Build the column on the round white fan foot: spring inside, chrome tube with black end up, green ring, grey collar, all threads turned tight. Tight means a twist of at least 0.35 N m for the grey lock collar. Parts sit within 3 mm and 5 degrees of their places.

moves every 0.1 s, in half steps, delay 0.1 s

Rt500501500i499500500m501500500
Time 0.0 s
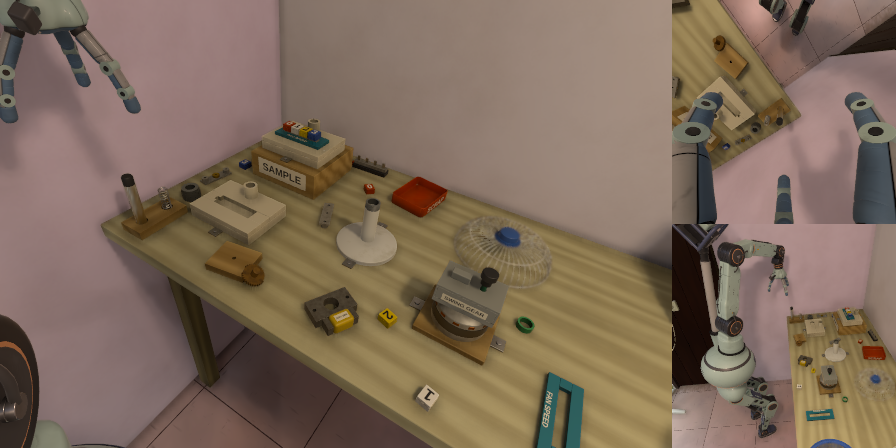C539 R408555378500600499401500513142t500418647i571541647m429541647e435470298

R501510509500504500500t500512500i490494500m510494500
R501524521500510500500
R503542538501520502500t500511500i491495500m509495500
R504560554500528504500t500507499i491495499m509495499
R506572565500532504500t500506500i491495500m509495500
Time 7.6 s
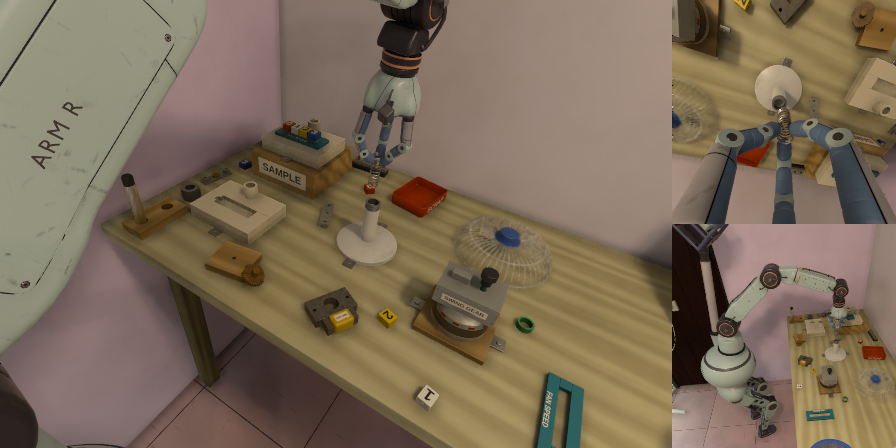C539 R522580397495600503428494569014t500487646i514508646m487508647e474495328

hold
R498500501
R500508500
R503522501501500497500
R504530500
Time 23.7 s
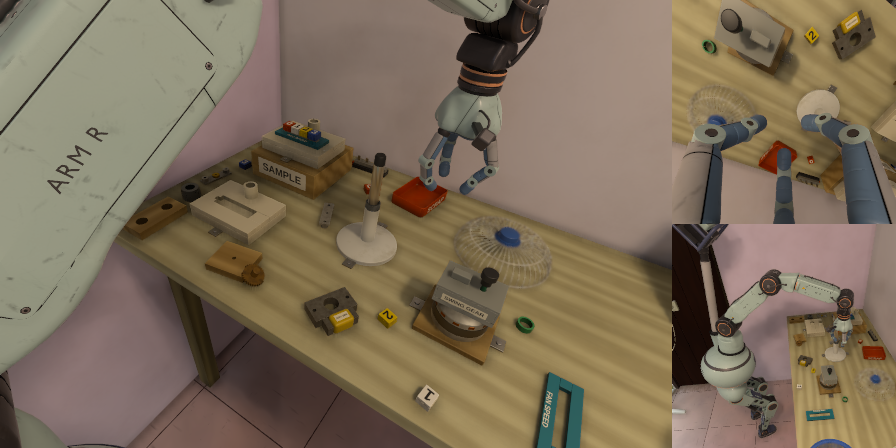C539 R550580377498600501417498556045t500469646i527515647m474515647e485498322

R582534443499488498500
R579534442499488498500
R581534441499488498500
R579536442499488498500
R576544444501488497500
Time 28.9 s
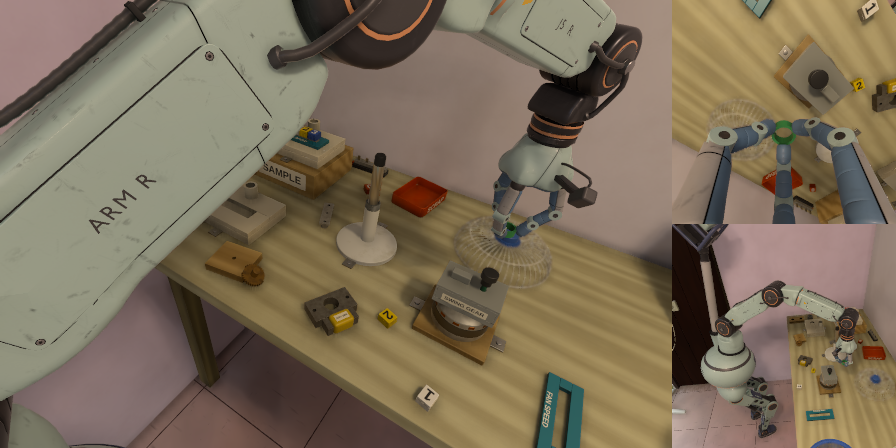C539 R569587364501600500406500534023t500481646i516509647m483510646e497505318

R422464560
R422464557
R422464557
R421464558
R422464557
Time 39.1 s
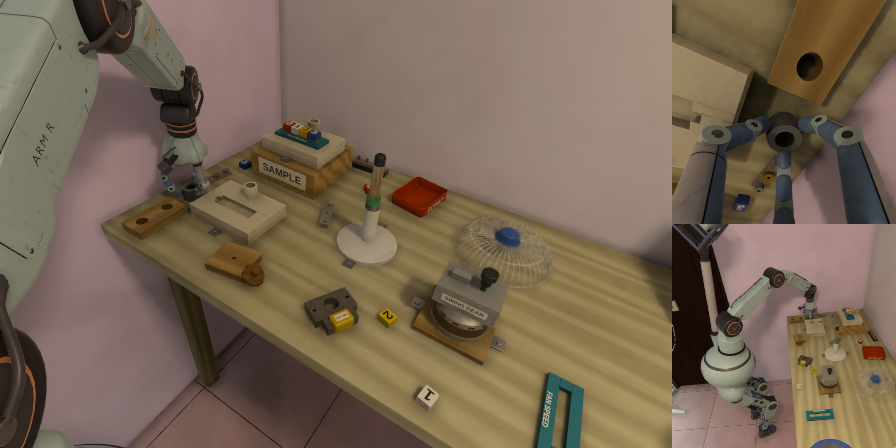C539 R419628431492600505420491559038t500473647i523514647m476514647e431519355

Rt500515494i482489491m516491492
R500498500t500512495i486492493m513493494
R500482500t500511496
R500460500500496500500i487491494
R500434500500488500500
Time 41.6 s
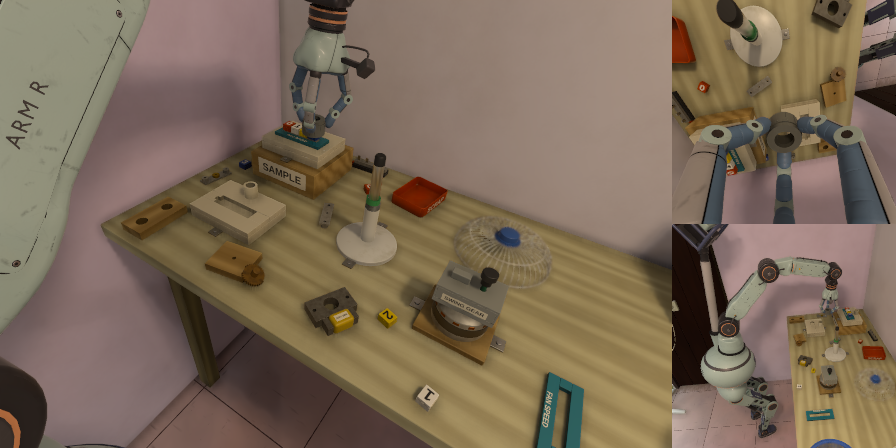C539 R494569407491600496407490465035t500475646i522513647m477513646e461493332

R592468469500472500500i486491493m513493494
R591470468500474500500i487491494m512493495
R584472472499476498500i486491493m513493494
R563480479499482498500i487491494m512493495
R542486487499488498500t500513495i485490493m514492494
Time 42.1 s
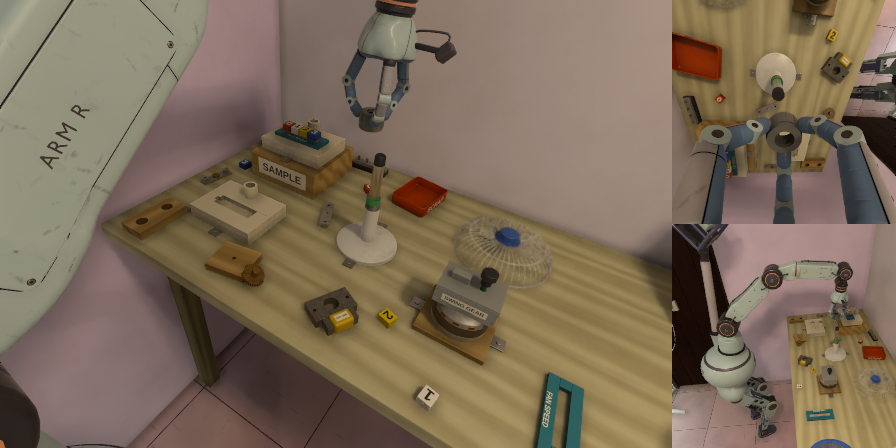C539 R518561399492600494418490444035t500475646i522513647m477513646e473497331

R522492493t500511496i487491494m512493495
R506498498500498500500
hold
hold
hold
hold
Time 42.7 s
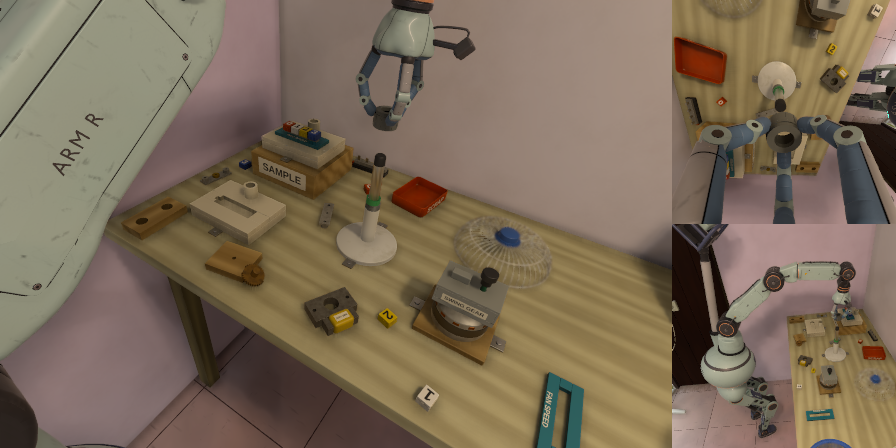C539 R522559398493600494420490440035t500475646i522513647m477513646e476499331

R500522500
R502546499501500497500
R501556497502500496500
R499554498t500512495i486491493m513493494
R500552500502500499500t500514494i484490492m515492493
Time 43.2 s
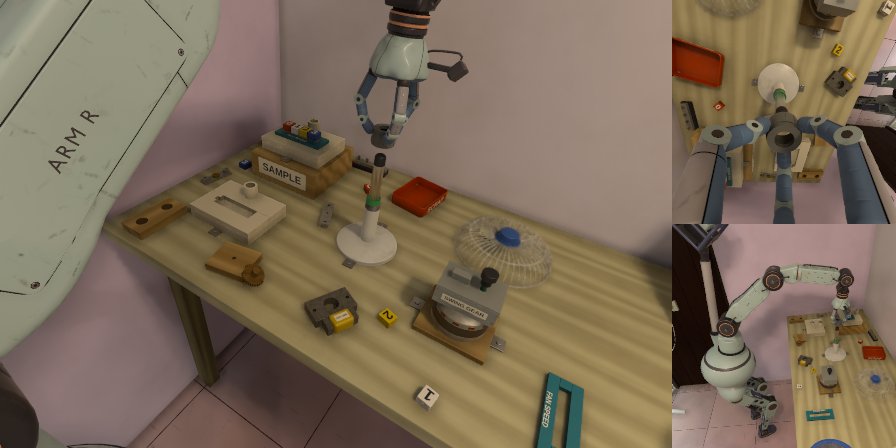C539 R522569397494600495420492440035t500475646i522513647m477513646e475498331

R500552500t500512495i486491493m513493494
R500540500t500511496i487491494m512494495
R500526500
R500518500m512493495
R500520500
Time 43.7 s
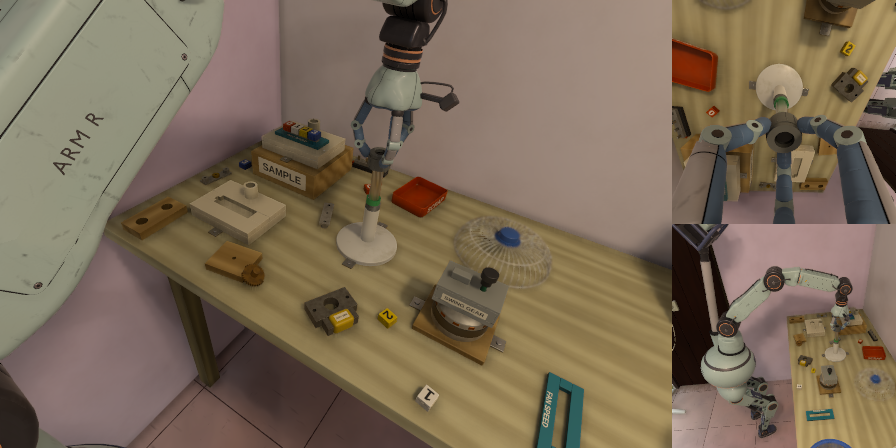C539 R522579398495600495420493440035t500475646i522513646m477513646e475499332

R502538499
R502554499
R500564500
R499560498
R499544498
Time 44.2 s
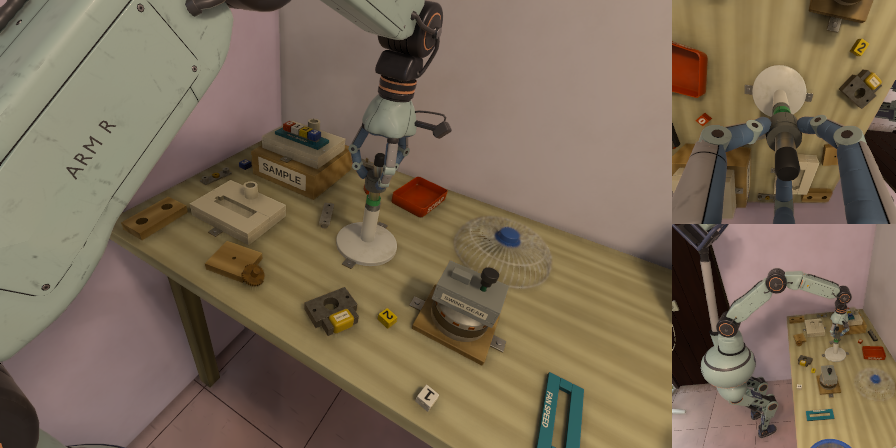C539 R522592397495600495420493440035t500475646i522513646m477513646e477502334

R500526500
R500518500
R500518500
R500518500
R500518500
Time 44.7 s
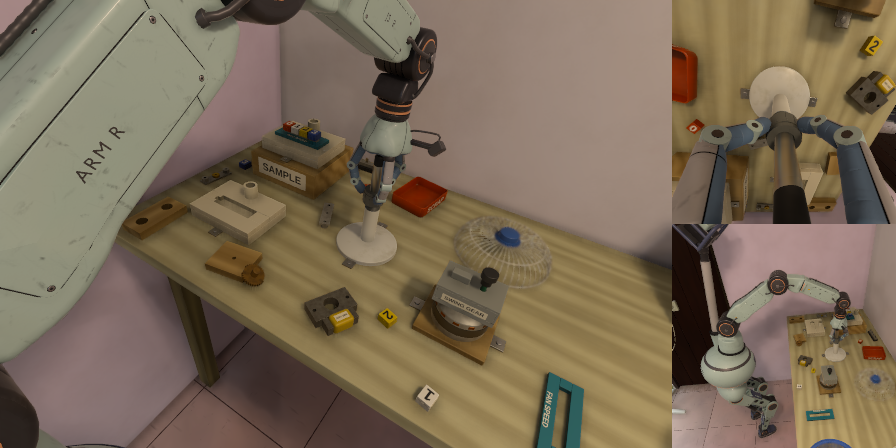C539 R522599397495600495420493440035t500475646i522513646m477513646e477505335

hold
Rt500513495m513493495
Rt500514494i485490493m515492494
Rt500516494i483489492m517491493
R499504498500508500500t500516493i482489491m517491492
R499504498500546500500
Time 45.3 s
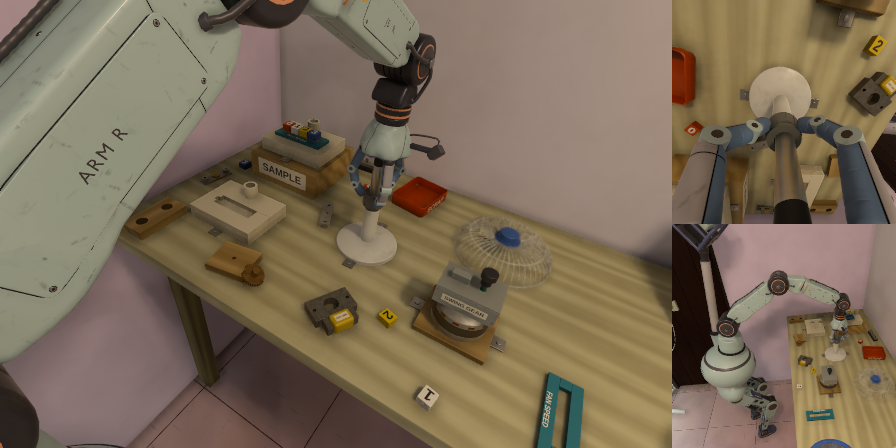C539 R523601397495600495420493441035t500475646i522512646m477513646e478505335

R499504498500586500500m517490492
R499504498501608502500
R498504497501610502500
R498504497500610500500
R499504498500612500500
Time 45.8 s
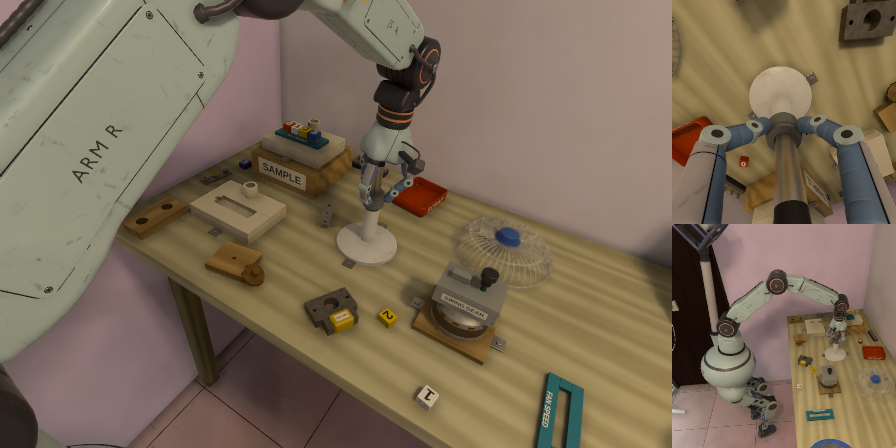C539 R522601397493600501402493519035t500475646i522512646m478513645e478503334

R497504499501612502500
R497504499501610502500
R497504499501612502500
R497504499501610502500
R497504499501612502500
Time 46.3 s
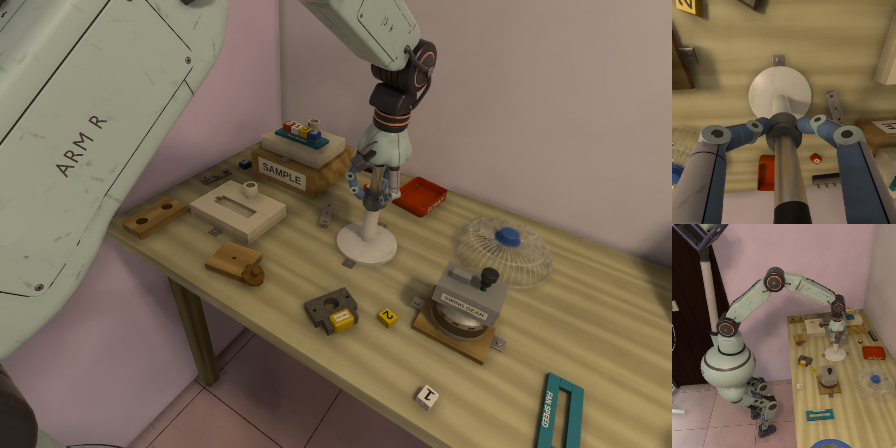C539 R522601397497600506466493594035t500475646i522512646m478514646e476500332

R497504499501612502500
R498502501500612500500m516488492
R498502501500612500500
R498504501501610502500
R498504501501610502500
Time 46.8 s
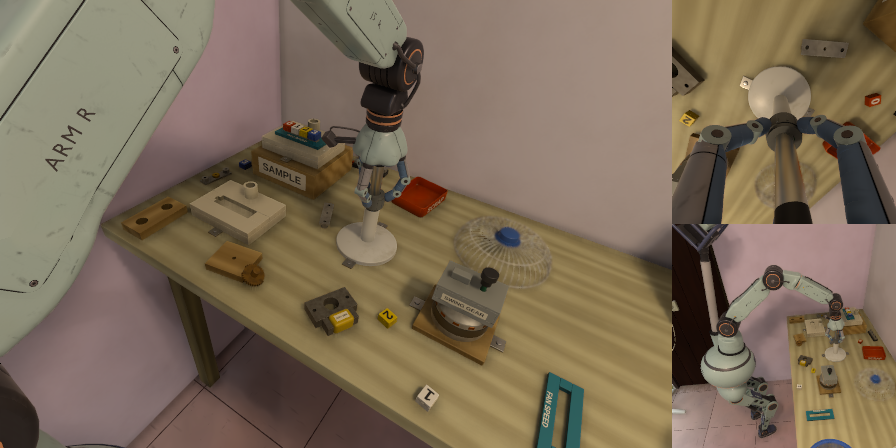C539 R522601397504600506564493577035t500475646i522513646m477514646e474498331

R498502501500610500500
R498502501500610500500
R500502500501612502500
R500502500501612502500
R500504500500612500500
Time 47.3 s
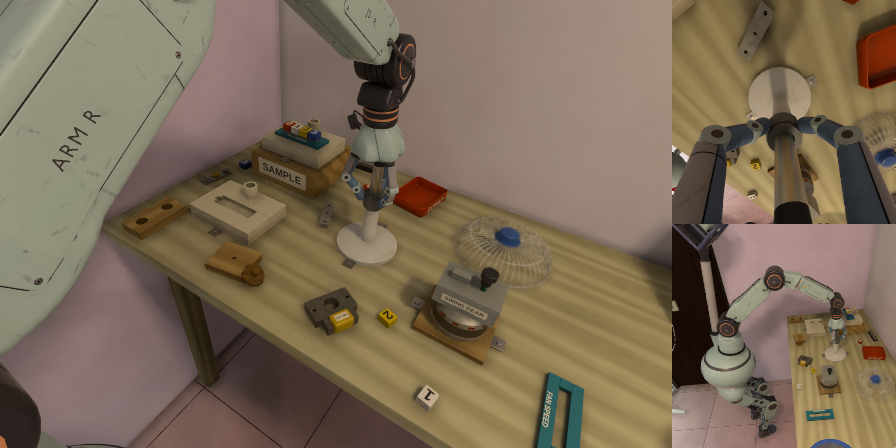C539 R522601398507600500599494486035t500475646i522512646m478513646e473500333

R500504500500612500500
R500502500500612500500
R500502500500612500500
R502504499500612500500
R502502499501610502500
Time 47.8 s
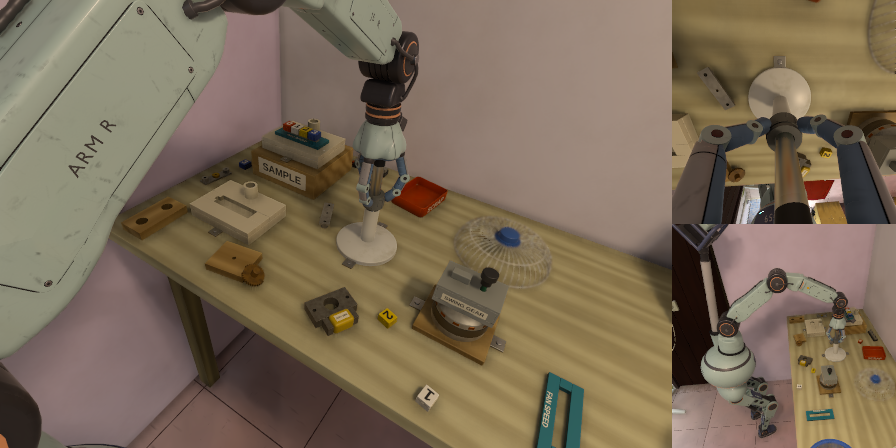C539 R522601398504600494538493408035t500475646i522512646m478513645e475503336

R501502497501610502500
R501502497500604500500
R499502498500566500500
hold
R499502498500504500500
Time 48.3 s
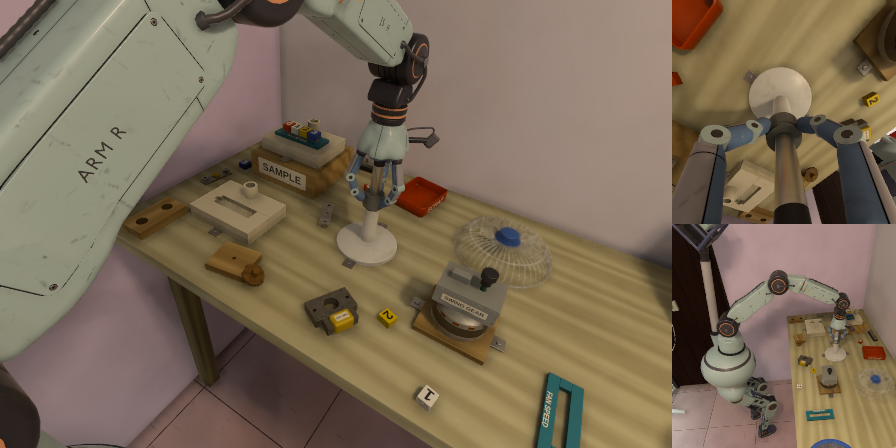C539 R523601397498600494460493408035t500475646i522512646m478513645e477505336

Ri481490491m516489493
Rt500512495i485493494m512492495
R499502498500498500500t500504499i495497499m504497499
R499502498503496501500t500499500i501500500m499501500
R499502498504488500500t500497500i503501500m497502500
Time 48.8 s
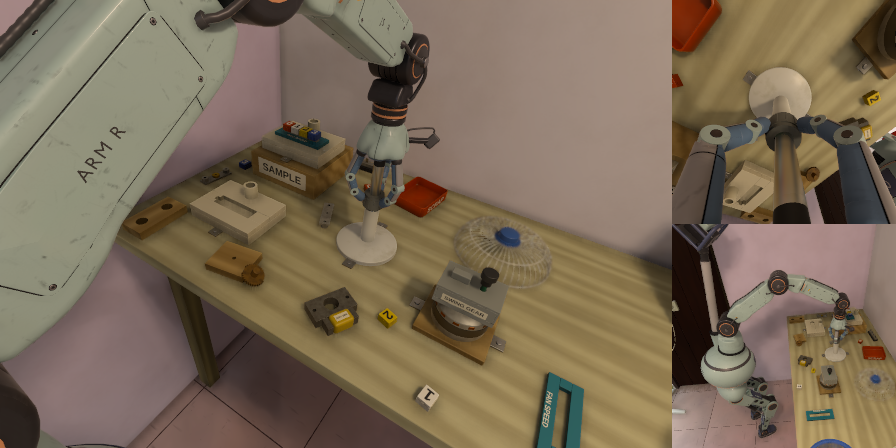C539 R523601397498600494460494408036t500474646i522512646m477513646e477505336

R497502499504474500500t500496500i504502500m496503500
R498502501504442500500t500495500i506504500m495504501
R498500501506408501500t500495500m497502501
R499498498504392500500t500497500
R501498497504390500500t500499500i501501500
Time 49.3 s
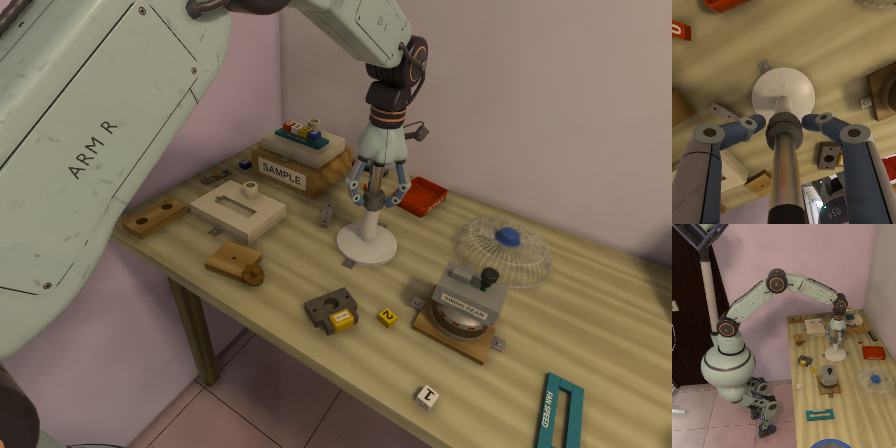C539 R522601397499600498511498401049t500467646i528516646m472516646e476503335

R500498500503390501500
R500498500500392500500
R500500500499390498500
R500500500500390500500
R500498500500390500500
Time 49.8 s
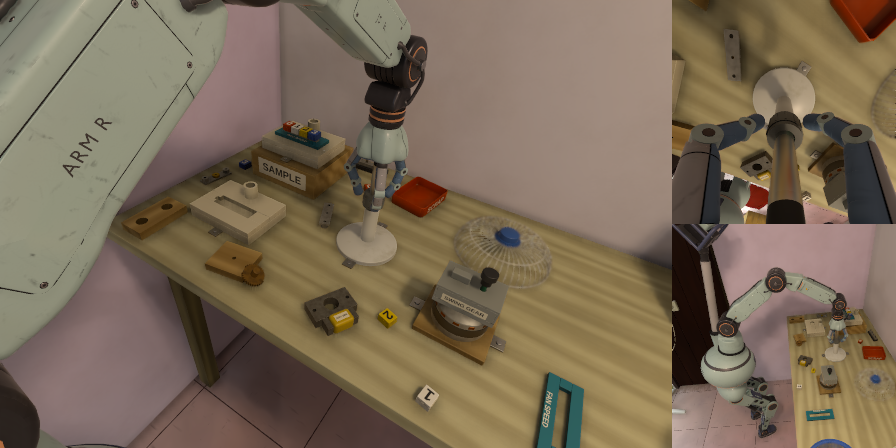C539 R522601397500600500591500459050t500467646i529516646m472516647e475502334

R500498500500392500500
R500500500500390500500
R501500502499390498500
R500500500499392498500
R500500500500392500500
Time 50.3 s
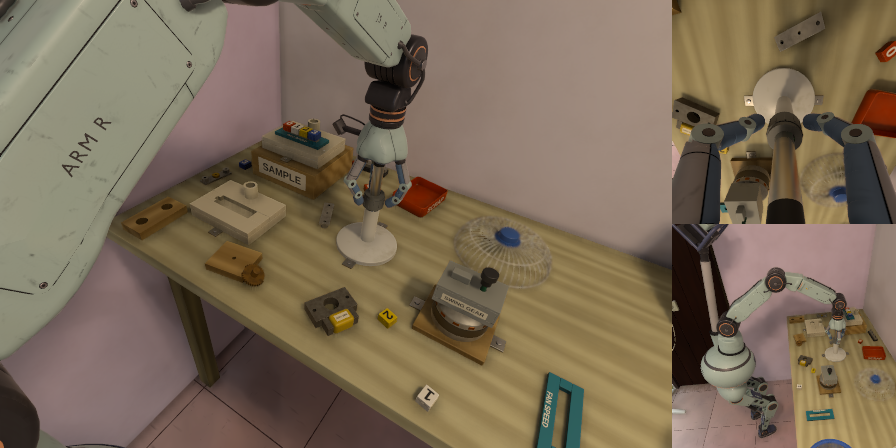C539 R522601397500600500583500556050t500467646i529516646m472516647e475501334

R500500500498390501500
R500500500497388499500
R500500500499390498500
R500500500500390500500
R500500500500390500500
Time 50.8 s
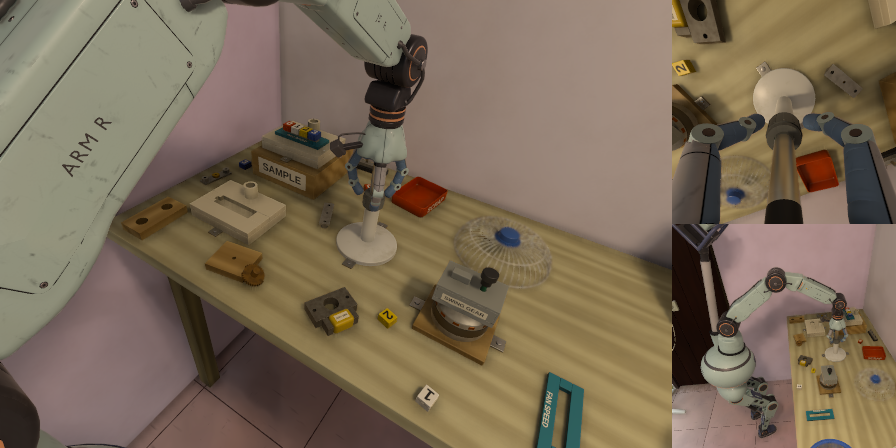C539 R522601397500600500496500600050t500467646i529516646m472516647e475501334

R500500500500390500500
R500500500499388498500
R500500500499390498500
R500500500500392500500
R500500500500392500500
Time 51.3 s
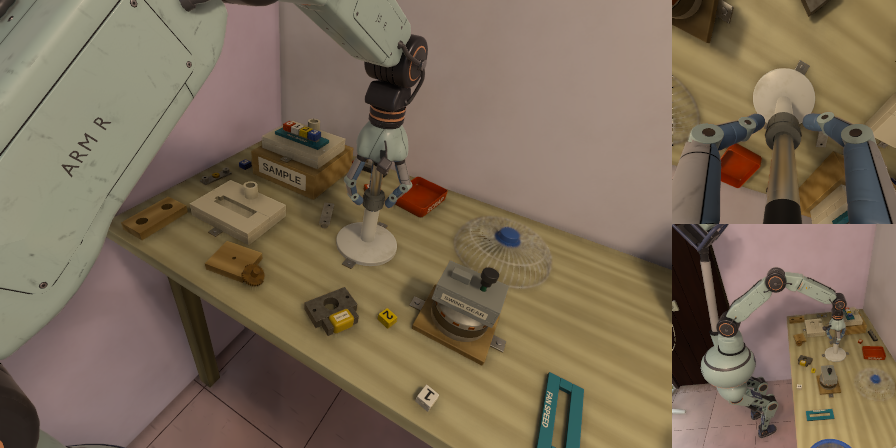C539 R522601397500600500412500548050t500467646i529516646m472516647e475501334

R500500500499390498500
R500500500499392498500
R500500500500392500500
R500500500500398500500
R500500500499438498500
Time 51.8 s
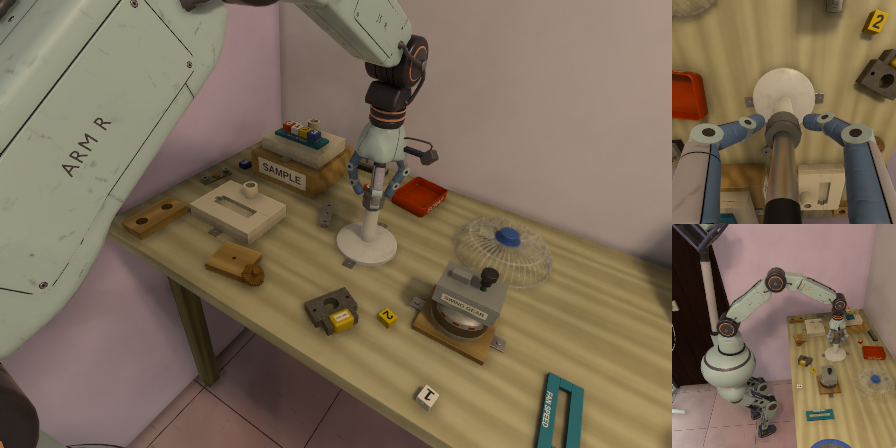C539 R522601397500600500413500450050t500467646i529516646m472516647e476501334

R500500500500476500500
hold
hold
Rt500505500i496498500m504497500
R500500500500502500500
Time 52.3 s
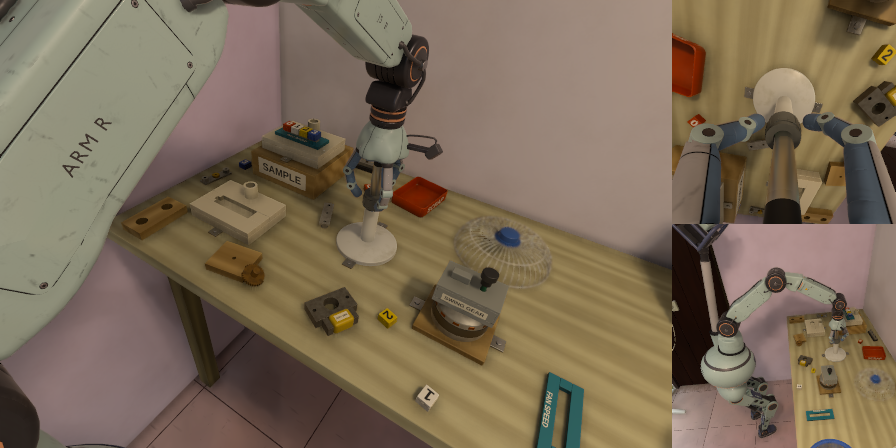C539 R522601397500600500424500434050t500467646i529516646m472516647e476501334

Rt500505500i496498500m504498500
R500500500500506500500t500505500i496498500m504498500
R500500500500526500500t500505500i496498500m504498500
R500500500500548500500t500499500i496498500m504498500
R500500500500574500500t500501500i499499500m501499500
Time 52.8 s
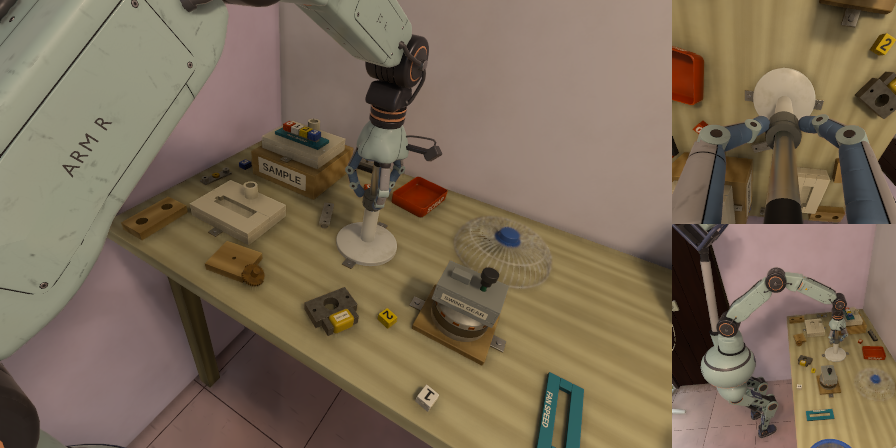C539 R522601397500600500419500441038t500473647i524514647m477514647e476501334

R500502500500594500500t500507497i493496497m507495497
R500502500500602500500t500513495i487493494m512492494
R500500500500606500500t500515494i483491492m516489491
R499500498501606502500i484491493
R499500498501608502500m516490492
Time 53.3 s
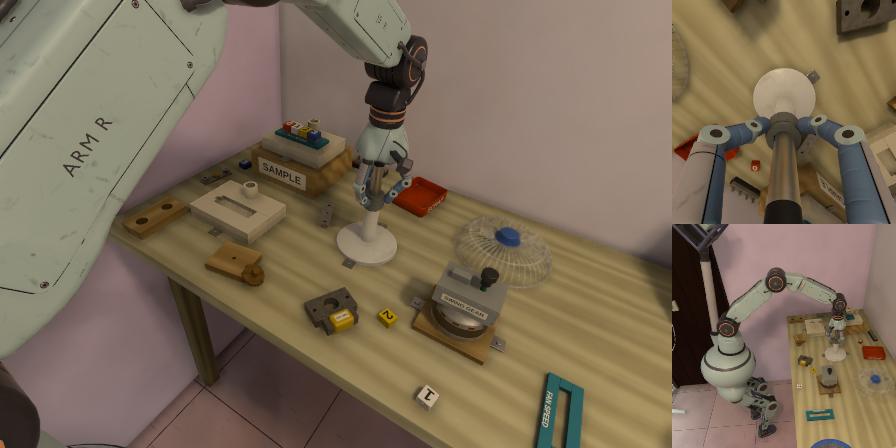C539 R522601397500600500405500531035t500474646i522513646m478513646e475502334

R500498500500608500500
R500498500500608500500
R499498498501606502500
R499498498501606502500
R499498498500606500500
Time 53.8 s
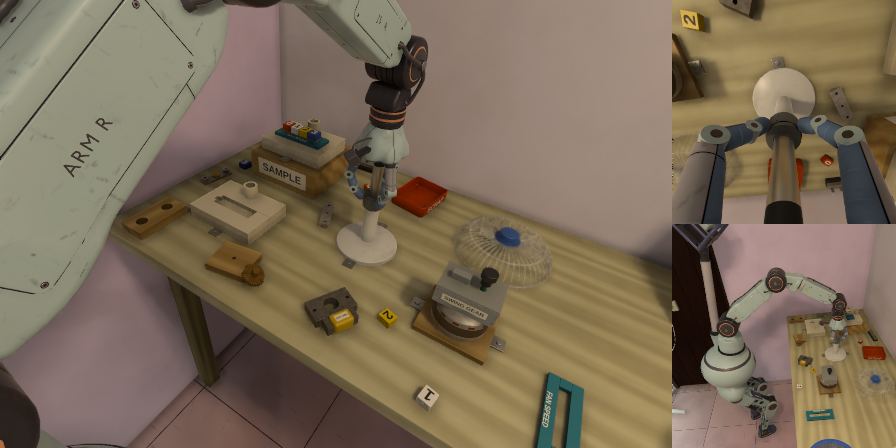C539 R522601397500600500476500597035t500474646i522513646m478513646e476502334

R499498498500606500500
R499498498500608500500
R499498498501606502500m515488492
R499498498503606501500
R499498498500608500500
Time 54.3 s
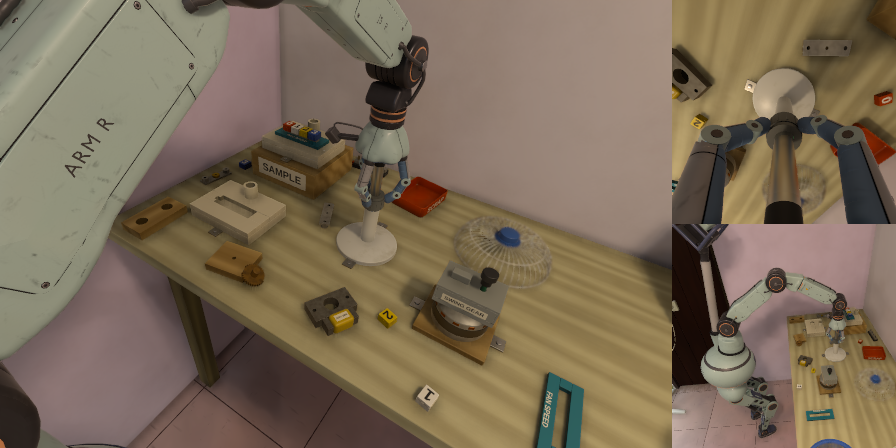C539 R522601397500600500568500573035t500475646i522513646m478514646e476502334

R499498498500606500500
R499498498500606500500
R499498498500606500500
R499498498500606500500
R499498498500606500500
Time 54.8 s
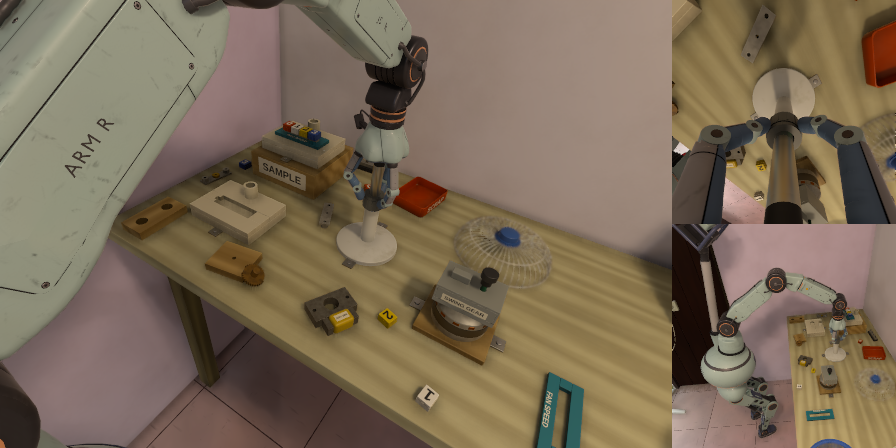C539 R522601397500600499599500483035t500475646i522513646m478513646e476502334

R499498498502608499500
R499498498502606499500
R499498498501606502500
R499498498501604502500
R499498498500606500500
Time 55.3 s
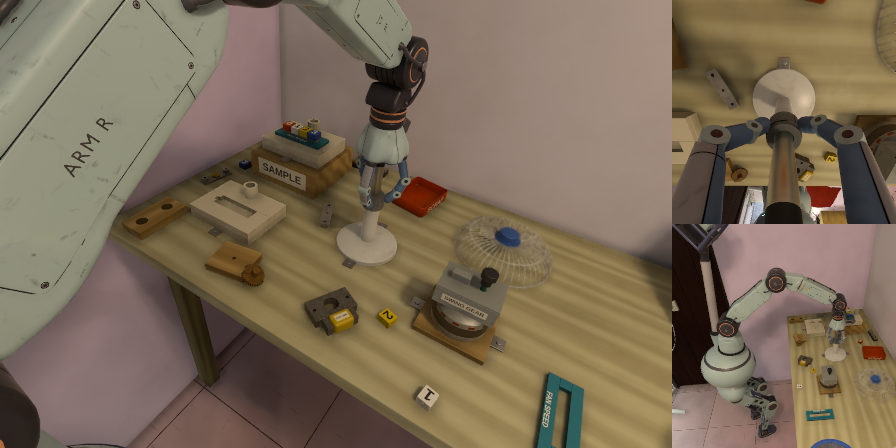C539 R522601397500600500539500408035t500474646i522513646m479513646e476502334

R498496501500608500500
R500496500500598500500
R500498500500562500500
R500496500500524500500
hold
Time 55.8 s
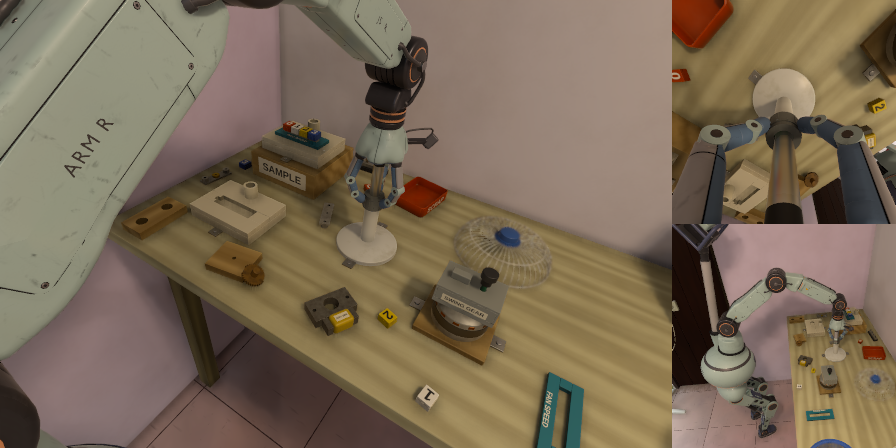C539 R522601397500600500464500407035t500474646i522513646m478513646e476502334

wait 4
R499494498
hold
hold
R500494500500498500500t500507498i492496497m507494497
R500494500500496500500t500501500i499500500m501500500
R499494498500490500500t500498500i502501500m498501500
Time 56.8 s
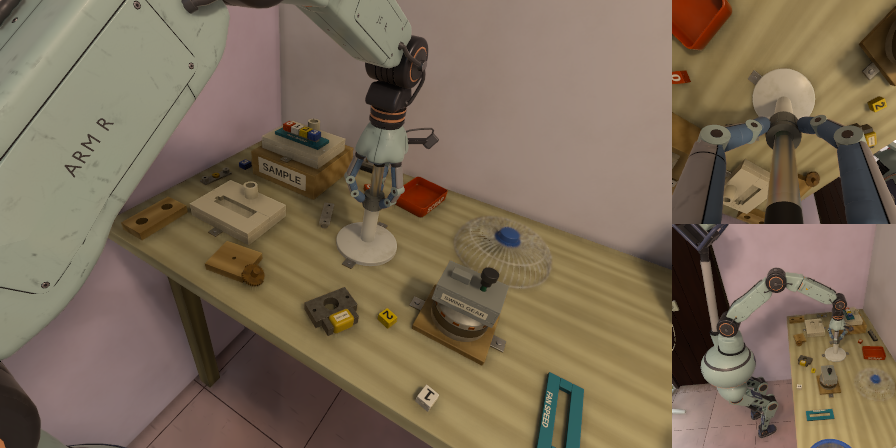C539 R522601397500600500464500407036t500474647i522513647m478513646e476502334

R497494499500476500500t500496500i504502500m497502500
R498496501500442500500t500494499i506503499m495503499
R500498500500410500500
R502502499500396500500t500497500m497502500
R500502500500392500500
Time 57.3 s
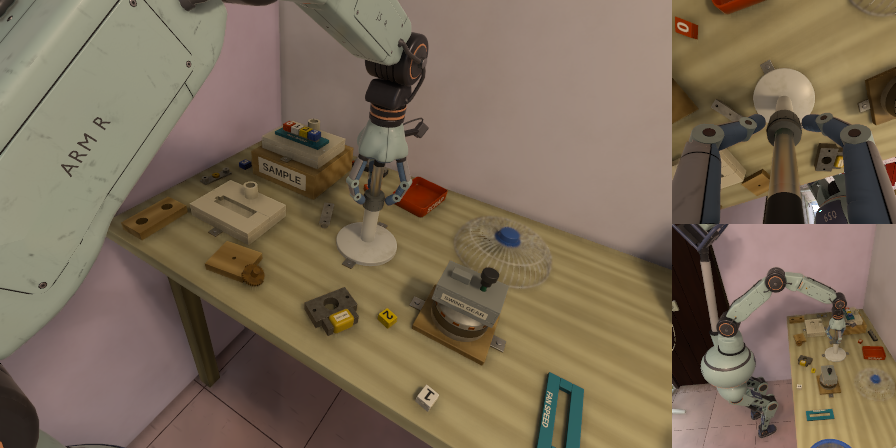C539 R522600397500600500514500401049t500467646i528516646m473516646e475501333

R500500500499392498500
R500500500499392498500
R500500500500392500500
R500500500498392501500
R500500500498392501500
